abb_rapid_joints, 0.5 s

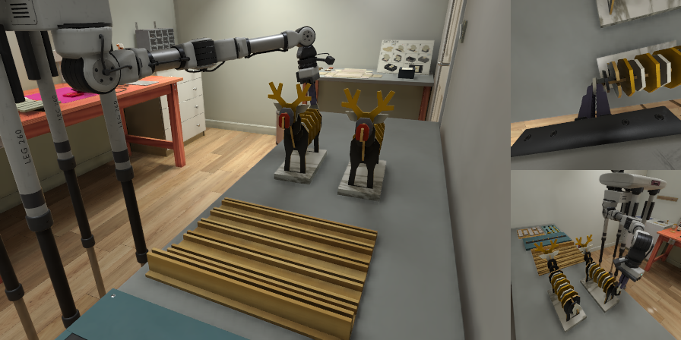R joints -79 90 81 42 89 87 35, 652 589 201, 20 -1 -98, 3 -100 1, 4. Torso joints 676. Base. Camera 955 -640 493, -37 83 -41, 92 40 -2
MoveAbsJ [-79.0,90.2,80.5,42.1,89.5,87.3,35.2], vmax, fine, tool0;
g_MoveTo 4.4;
Set_torso [675.5];
Set_base [0.0,0.0,0.0];

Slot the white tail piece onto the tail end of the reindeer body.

MoveAbsJ [-78.7,89.2,81.0,41.8,89.8,86.7,35.5], vmax, fine, tool0;
g_MoveTo 0.0;
Set_base [0.0,0.1,0.0];
